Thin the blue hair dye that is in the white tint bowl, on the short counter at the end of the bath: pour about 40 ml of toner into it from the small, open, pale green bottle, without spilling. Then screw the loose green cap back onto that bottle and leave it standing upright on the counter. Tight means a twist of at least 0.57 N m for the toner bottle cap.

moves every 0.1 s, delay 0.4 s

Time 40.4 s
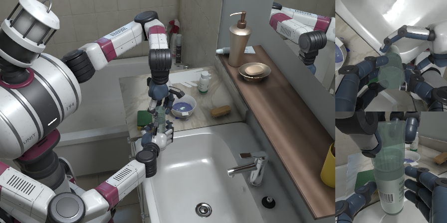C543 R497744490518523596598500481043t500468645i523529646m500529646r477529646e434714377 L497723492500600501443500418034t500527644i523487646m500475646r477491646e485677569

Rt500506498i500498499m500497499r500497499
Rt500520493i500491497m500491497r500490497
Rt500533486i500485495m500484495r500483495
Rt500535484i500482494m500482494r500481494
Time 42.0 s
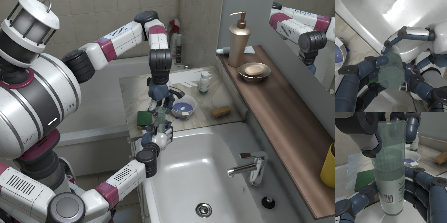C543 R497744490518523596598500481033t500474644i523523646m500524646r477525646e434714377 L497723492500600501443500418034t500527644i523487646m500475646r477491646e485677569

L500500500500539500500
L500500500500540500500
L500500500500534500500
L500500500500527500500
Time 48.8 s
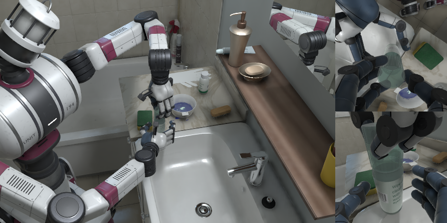C543 R497744490520523595598500480068t500456645i523542647m500542647r477541646e434714377 L498723491500600500439500579034t500527644i523486646m500474646r477494645e485677569

L501500505500499500500
L502500511500497500500
L504500520500494500500
L505500526500490500500
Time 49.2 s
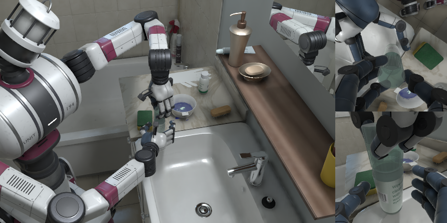C543 R497744490520523595598500480068t500456645i523542647m500542647r477541646e434714377 L498723491500600500439500579034t500527644i523486646m500474646r477494645e485677569

L505501526500486500500
L505501524500484500500
L505502521500483500500
L505502520500482500500
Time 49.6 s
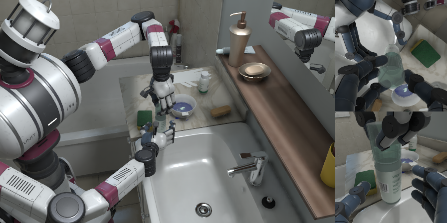C543 R497744490520523595598500480068t500456645i523542647m500542647r477541646e434714377 L499723498500600500434500575034t500527644i523486646m500474646r477494645e481680572

L504503519501482500500
L504504518501483500500
L504508517500484500500
L503513516500486500500
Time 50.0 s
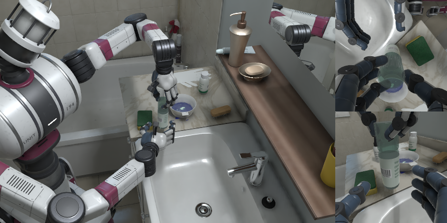C543 R497744490520523595598500480068t500456645i523542647m500542647r477541646e434714377 L501724508500600499418500557034t500527644i523486646m500474646r477494645e473685579

L502518510500491500500
L501520503
L500516500
L500510500
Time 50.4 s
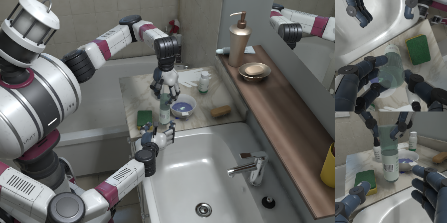C543 R497744490520523595598500480068t500456645i523542647m500542647r477541646e434714377 L503727515500600499406500535034t500527644i523486646m500474646r477494645e467689583

L500506500t500469487i500521490m500524491r500507497
L500504500
hold
hold
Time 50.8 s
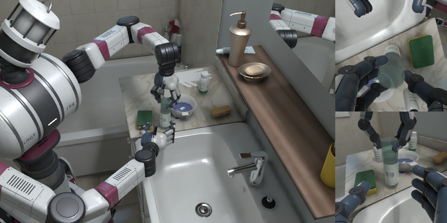C543 R497744490520523595598500480068t500456645i523542647m500542647r477541646e434714377 L503734517500600500405500530034t500527644i523486646m500474646r477494645e464691585

Lt500476492i500516493m500518494r500506498
Lt500491498i500506498m500506498r500502499
Lt500501500i500499500m500499500r500499500
L500501500t500502500i500498500m500498500r500498500
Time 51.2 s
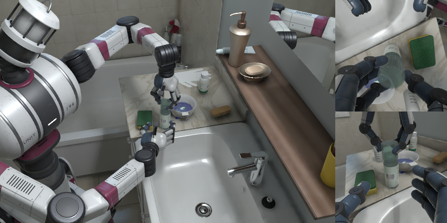C543 R497744490520523595598500480068t500456645i523542647m500542647r477541646e434714377 L503735517500600500405500530034t500527644i523486646m500475646r477494646e463691585

Lt500503500i500497500m500497500r500496500
Lt500504500i500496500m500496500r500495500
Lt500513500i500481500m500487500r500479501
Lt500517501i500475500m500483501r500467501
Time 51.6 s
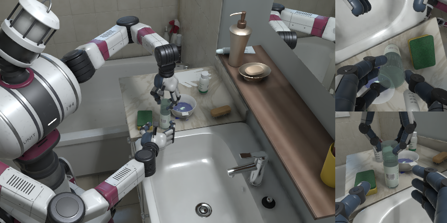C543 R497744490520523595598500480068t500456645i523542647m500542647r477541646e434714377 L503735517500600500405500530038t500529644i523484646m500473646r477493646e463691585

Lt500513500i500471498m500485500r500465500
Lt500505500i500480498m500492500r500469498
Li500495500m500500499r500490500
Li500504501m500504500r500500501
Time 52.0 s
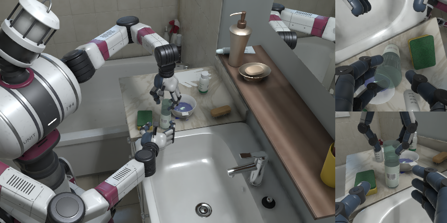C543 R497744490520523595598500480068t500456645i523542647m500542647r477541646e434714377 L503735517500600500405500530053t500535644i523475647m500464646r477484646e463691585

Lr500506501
hold
hold
hold
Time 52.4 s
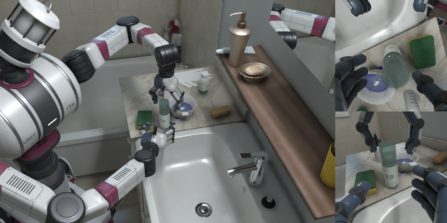C543 R497744490520523595598500480068t500456645i523542647m500542647r477541646e434714377 L503736517500600500405500530071t500544645i523453646m500455646r477453646e463691585

hold
hold
hold
hold
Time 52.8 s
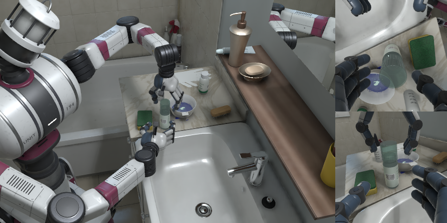C543 R497744490520523595598500480068t500456645i523542647m500542647r477541646e434714377 L503736517500600500405500530067t500543645i523458646m500458647r477458646e463691585

hold
hold
R500500499 L500499500
R499499494 L500494500
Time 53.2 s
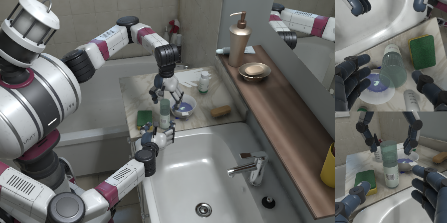C543 R497744490520523595598500480068t500456645i523542647m500542647r477541646e434714377 L503736517500600500405500530067t500543645i523458646m500458647r477458646e463691585

R498497488 L499488500
R496493479 L497478499
R494491474 L494469499
R496491476 L486467498
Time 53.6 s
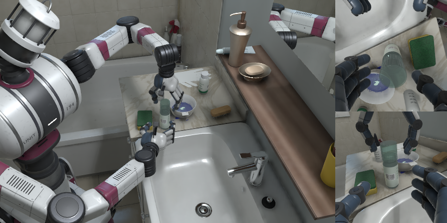C543 R497744490520523595598500480068t500456645i523542647m500542647r477541646e434714376 L503735517500600500405500530067t500543645i523458646m500458647r477458646e463691585

R497494484 L480471498
R499497493 L482480499
L488488499
L494495499
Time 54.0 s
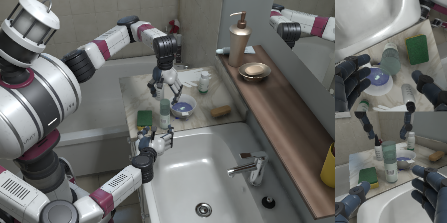C543 R495741481520523595598500479068t500456645i523542647m500542647r477541646e431711369 L501725517500600499405501530067t500543645i523458646m500458647r477458646e465691584

hold
hold
hold
hold
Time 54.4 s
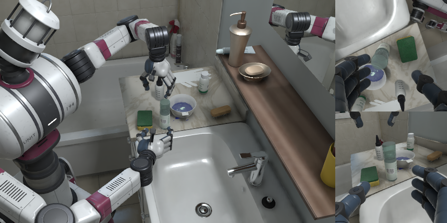C543 R495739478520523595598500479068t500456645i523542647m500542647r477541646e430710366 L495717516501600499405501530067t500543645i523458646m500458647r477458646e465690584

hold
hold
hold
hold
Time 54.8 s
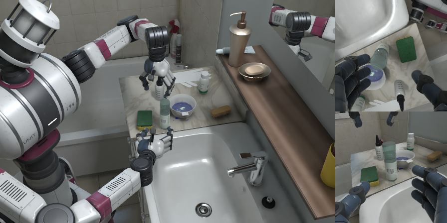C543 R495739478520523595598500479068t500456645i523542647m500542647r477541646e430710366 L494717516500600499405500530067t500543645i523458646m500458647r477458646e466690584

hold
hold
hold
hold
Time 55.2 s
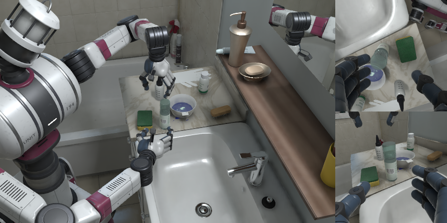C543 R495739478520523595598500480068t500456645i523542647m500542647r477541646e430710366 L494717516500600499405500530067t500543645i523458646m500458647r477458646e466690584

hold
hold
hold
hold
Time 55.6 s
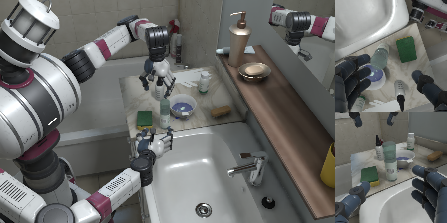C543 R495739478520523595598500480068t500456645i523542647m500542647r477541646e430710366 L494717516500600500405500530067t500543645i523458646m500458647r477458646e466690584

hold
hold
hold
hold
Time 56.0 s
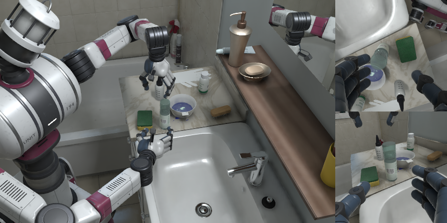C543 R495739478520523595598500480068t500456645i523542647m500542647r477541646e430710366 L494717516500600500405500530067t500543645i523458646m500458647r477458646e466690584

done
